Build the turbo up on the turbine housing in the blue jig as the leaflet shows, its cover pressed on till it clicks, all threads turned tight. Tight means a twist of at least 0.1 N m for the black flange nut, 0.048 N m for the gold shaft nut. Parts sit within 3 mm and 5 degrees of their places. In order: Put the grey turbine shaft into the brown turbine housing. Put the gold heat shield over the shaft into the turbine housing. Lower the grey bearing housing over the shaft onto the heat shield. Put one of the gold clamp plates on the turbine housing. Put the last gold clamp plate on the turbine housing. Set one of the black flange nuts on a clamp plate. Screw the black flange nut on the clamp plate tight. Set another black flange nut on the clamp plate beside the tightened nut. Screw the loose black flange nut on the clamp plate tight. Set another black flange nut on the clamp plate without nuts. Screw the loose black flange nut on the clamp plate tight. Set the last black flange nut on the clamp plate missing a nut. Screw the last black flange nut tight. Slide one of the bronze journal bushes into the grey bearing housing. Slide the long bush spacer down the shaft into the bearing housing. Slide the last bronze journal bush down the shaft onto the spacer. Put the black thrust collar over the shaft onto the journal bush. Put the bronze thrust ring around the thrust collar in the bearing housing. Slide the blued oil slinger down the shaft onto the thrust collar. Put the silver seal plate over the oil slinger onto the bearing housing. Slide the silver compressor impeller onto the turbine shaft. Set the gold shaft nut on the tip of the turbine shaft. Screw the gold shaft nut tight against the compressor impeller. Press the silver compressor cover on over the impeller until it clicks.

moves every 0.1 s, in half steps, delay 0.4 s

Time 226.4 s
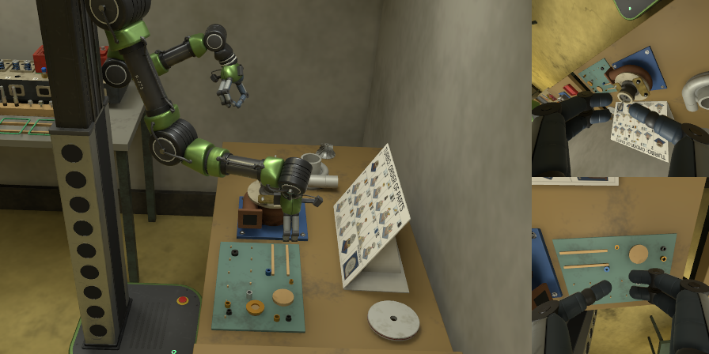C532 R529752577501600493502493400021t500481629i512519630m488518630e450692598 L487714701513581442560540569021t500519629i512482631m488481630e388693721

R403578437500538500500
R406576437500536500500
R412572440499534501500
R428558452499526501500
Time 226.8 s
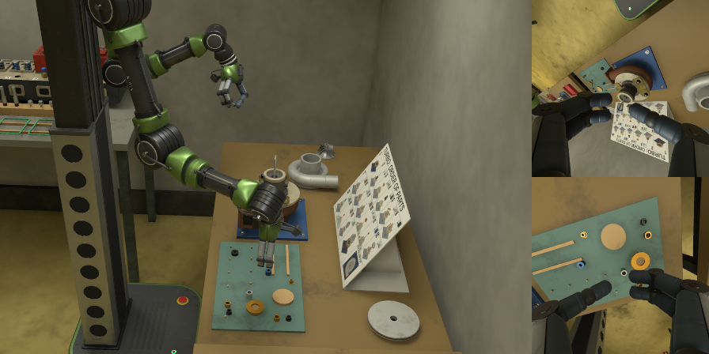C532 R514763562499600494479493402021t500481629i512519630m488518630e440694597 L487714701513581442560540569021t500519629i512482631m488481630e388693721

R449540466499520501500
R472520482
hold
hold
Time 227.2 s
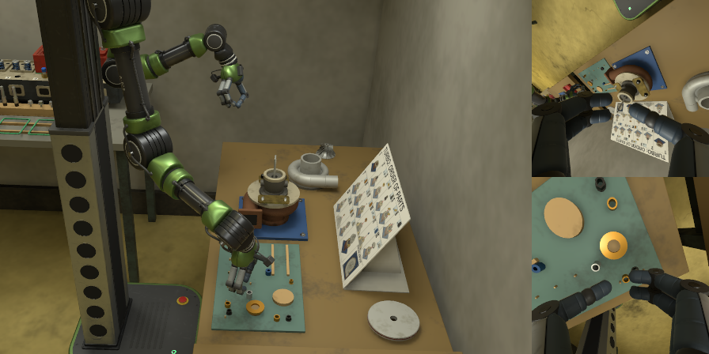C532 R498777551498600494458494409021t500481629i512519630m488518630e433696597 L487714701513581442560540569021t500519629i512482631m488481630e389693721

hold
hold
hold
R499498501
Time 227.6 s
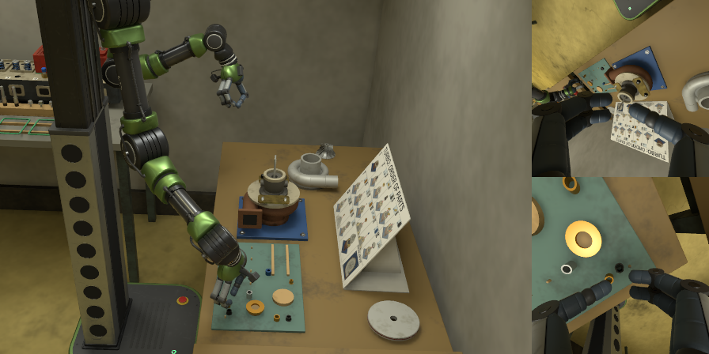C532 R492782547497600494450493413021t500481629i512519630m488518630e432696596 L487714701513581442560540569021t500519629i512482631m488481630e389693721

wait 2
R498506504
R498518504499500499500
R500534503
R499546501
R500550500
R499546501
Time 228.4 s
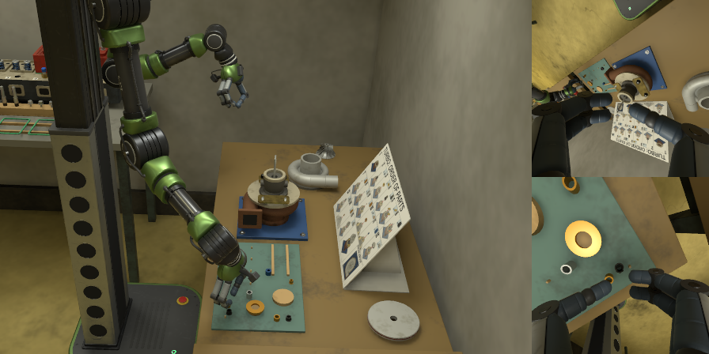C532 R492783547496600494450493413021t500481629i512519630m488518630e432696596 L487714701513581442560540569021t500519629i512482631m488481630e389693721

R499534501
R499520501
R497510503
hold
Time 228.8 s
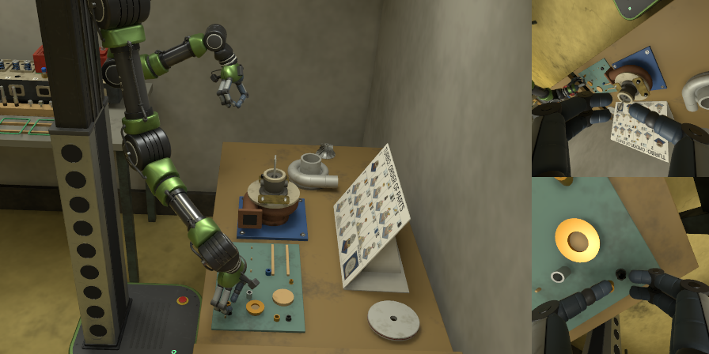C532 R492790547497600494450493413021t500481629i512519630m488518630e434695594 L487714701513581442560540569021t500519629i512482631m488481630e389693721

hold
Rt500500501
hold
Rt500503501i500496500m500496500
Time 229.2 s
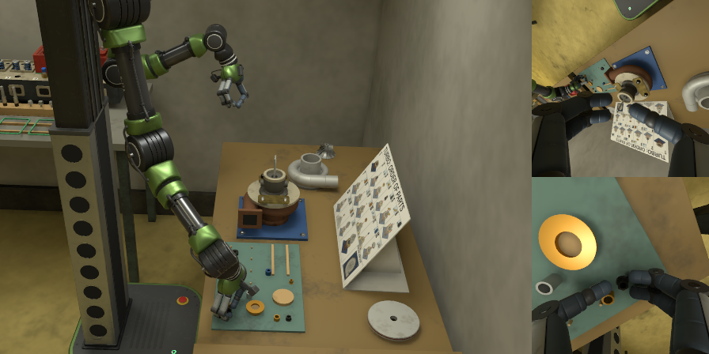C532 R492795547497600494450493413020t500481629i512519630m488518630e436695592 L487714701513581442560540569021t500519629i512482631m488481630e389693721

Rt500504500m500495500
Rt500505500i500495500
Rt500505500i500495500m500495500
Rt500504500i500495500m500495500
Rt500504500i500495500m500495500
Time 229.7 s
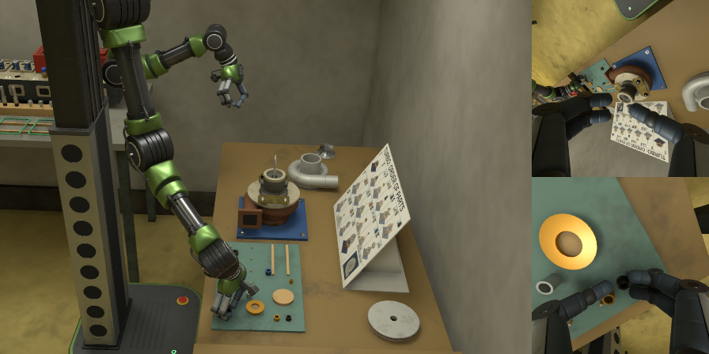C532 R492795547497600494450493413017t500482629i512517630m488517630e436695592 L487714701513581442560540569021t500519629i512482631m488481630e389693721

Rt500504500i500495500m500495500
Rt500499500i500500501m500495500
Ri500501500m500495500
Rt500502499i500498499m500499499
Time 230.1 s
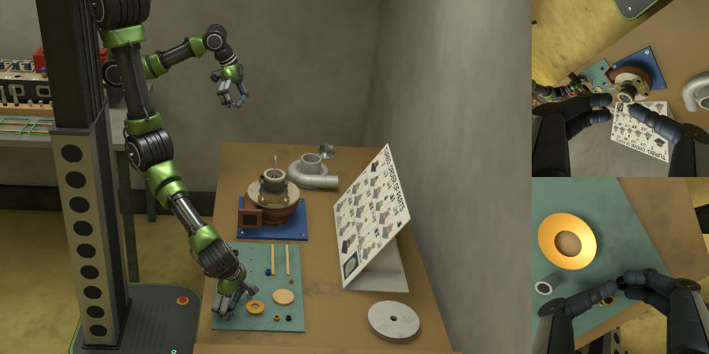C532 R492795547497600494450493413006t500488629i512512630m488511630e436695592 L487714701513581442560540569021t500519629i512482631m488481630e389693721

hold
hold
R499496501m500499499
R499490501
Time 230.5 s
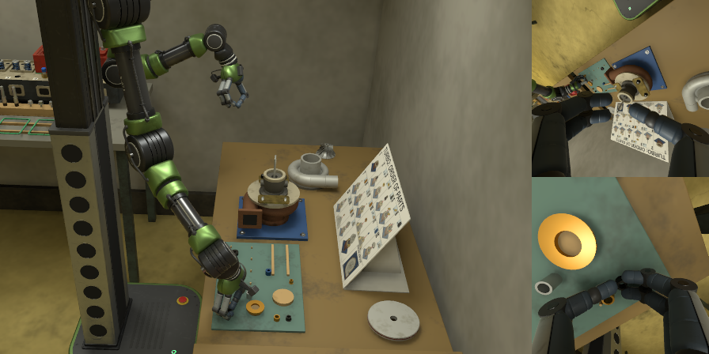C532 R492795547497600494450493413004t500488629i512511631m488507631e436695592 L487714701513581442560540569021t500519629i512482631m488481630e389693721

R499476501
R500460503501504499500
R505436506501514499500
R514416512500528500500
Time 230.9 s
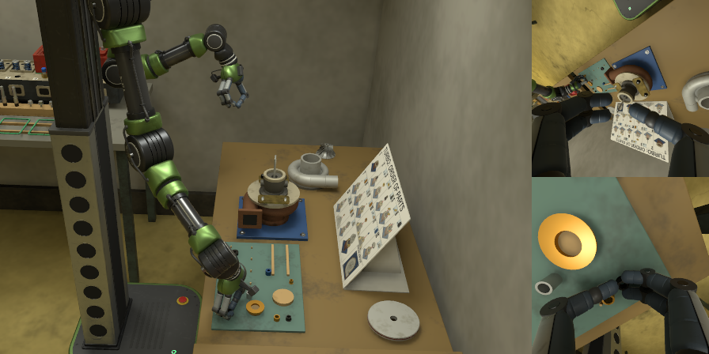C532 R492795547497600494450493413003t500489629i512510631m488509631e436695592 L487714701513581442560540569021t500519629i512482631m488481630e389693721

R523396516500546500500
R530386524500558500500
R534380525500566500500
R536378527500570500500
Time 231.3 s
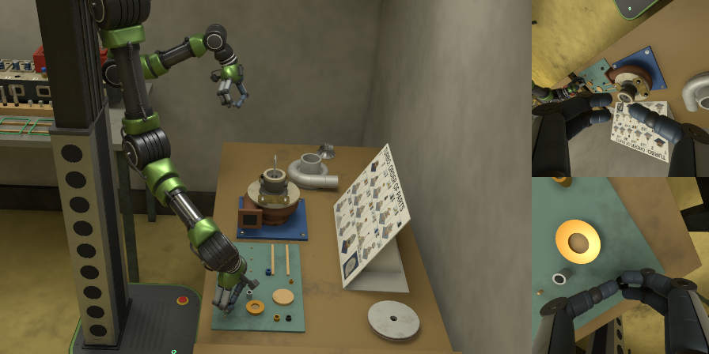C532 R493787548497600494446494416003t500489629i512510631m488509631e433696595 L487714701513581442560540569021t500519629i512482631m488481630e389693721

R536380527500570500500
R534386525501564499500
R528410521501552499500
R518436513501538499500
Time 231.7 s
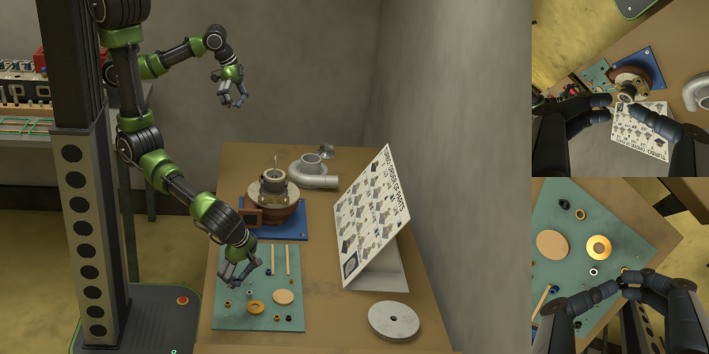C532 R498768551495600495421493438003t500489629i512510631m488509631e427697603 L487714701513581442560540569021t500519629i512482631m488481630e389693721

R508466509
hold
R499496501500502500500
hold
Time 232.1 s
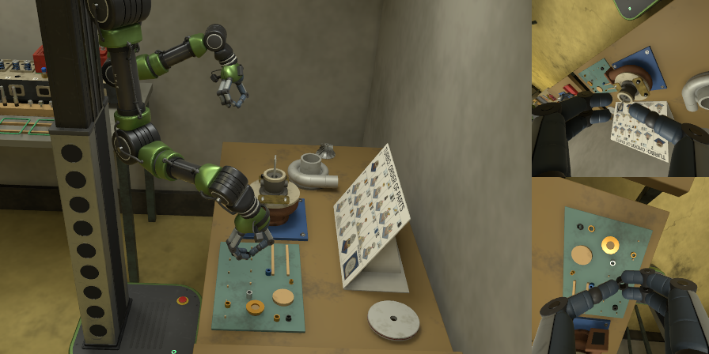C532 R504750555494600498405493470003t500489629i512510631m488509631e424698607 L487714701513581442560540569021t500519629i512482631m488481630e389693721

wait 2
R499498501
B501504503
B502516511
B504532521
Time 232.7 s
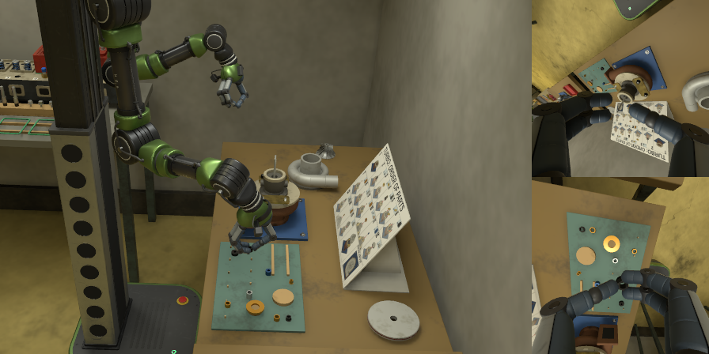C532 R504747556494600498403494477003t500489629i512510631m488509631e424698607 L487714701513581442560540569021t500519629i512482631m488481630e389693721

B505545530
B505550533
B505547531
B504535523
B502517512
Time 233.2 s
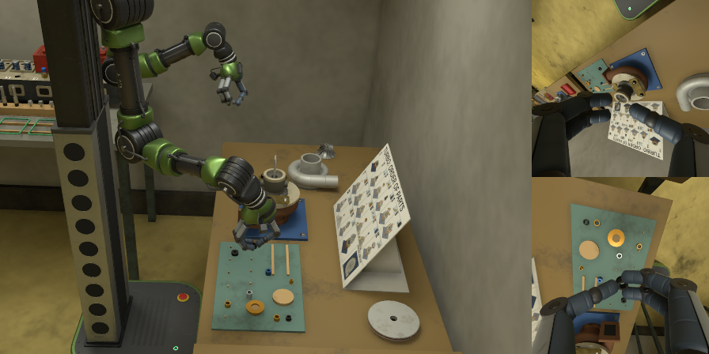C532 R508747563494600499404494474003t500489629i512510631m488509631e427698614 L486714708514581443558539571021t500519629i512482631m488481630e388693727

hold
B499498500
B500500500
B500503502
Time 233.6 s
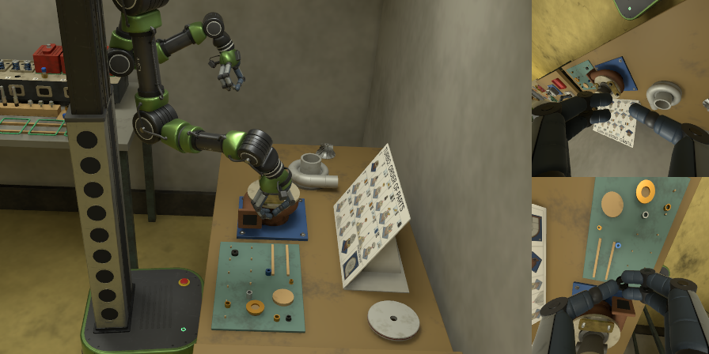C532 R519746596494600496406493465003t500489629i512510631m488509631e433698635 L485715739519580443552541575021t500519629i512482631m488481630e384693745

B501505503
B501506504
B501507504
B501508504
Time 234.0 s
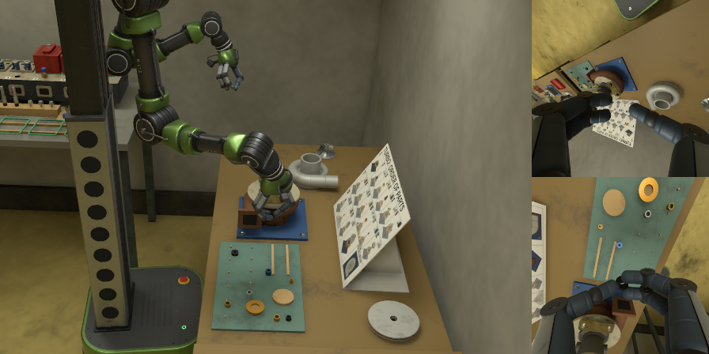C532 R519747593494600498407494465003t500489629i512510631m488509631e433698636 L484714735519581445552540576021t500519629i512482631m488481630e384693746

B501508504
B501507505
B501508506
B501509507
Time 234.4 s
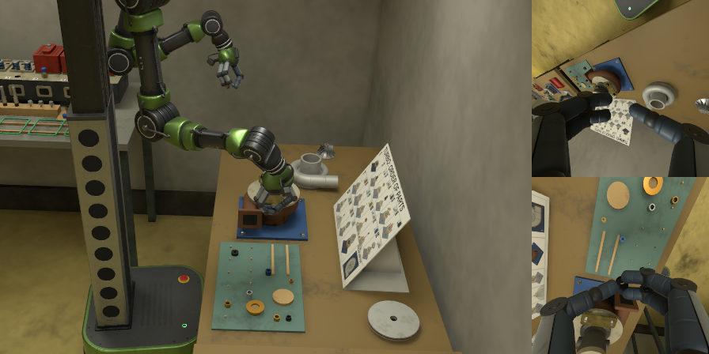C532 R520746600494600497407493464003t500489629i512510631m488509631e434698639 L483715742520580444550541576021t500519629i512482631m488481630e383693747

B501510507
B501510507
B502511507
B502511507
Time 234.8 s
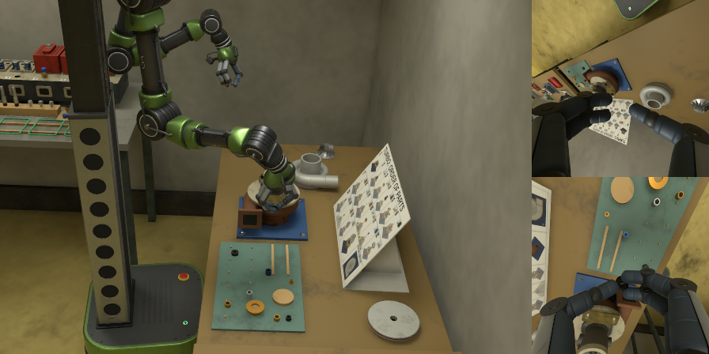C532 R521747603494600498408494463003t500489629i512510631m488509631e434698643 L483714745521581445550540577021t500519629i512482631m488481630e382693751

B502511507
B501511507
B501511508
B501511508
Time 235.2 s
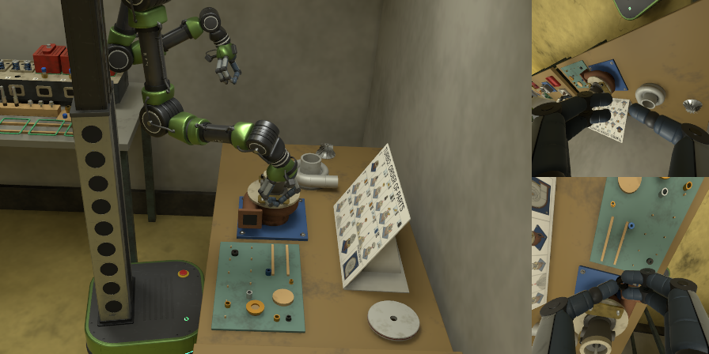C532 R523747611494600497408494461003t500489629i512510631m488509631e435698648 L482714751522581445548540578021t500519629i512482631m488481630e381693755

B501511507
B501511507
B502511507
B502510507
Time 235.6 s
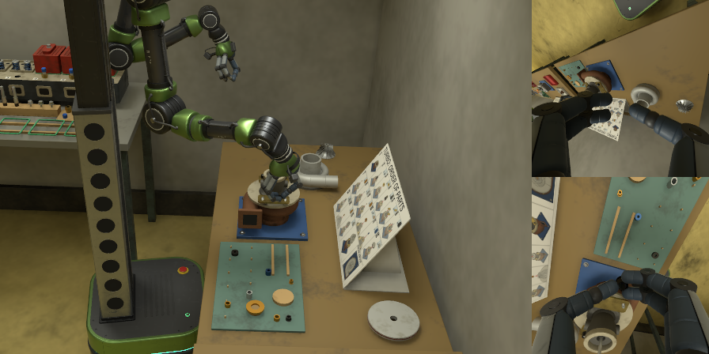C532 R525747618494600497409493459003t500489629i512510631m488509631e436698653 L481714757523581445546540579021t500519629i512482631m488481630e380693759

B501509506
B501509506
B501508506
B501508505
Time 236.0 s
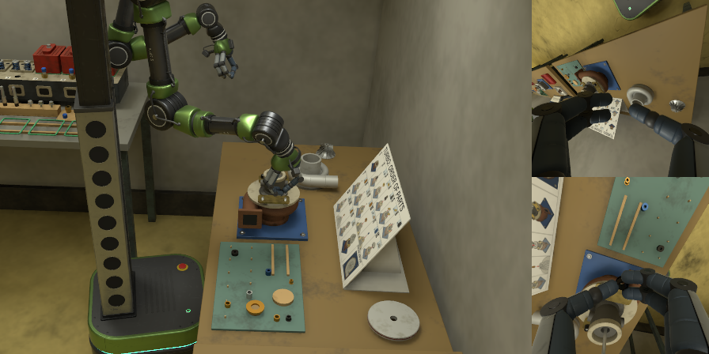C532 R526747625494600497410494457003t500489629i512510631m488509631e437698658 L479714764524581446545540580021t500519629i512482631m488481630e378693763

B501507504
B501506504
B501505504
B500504503
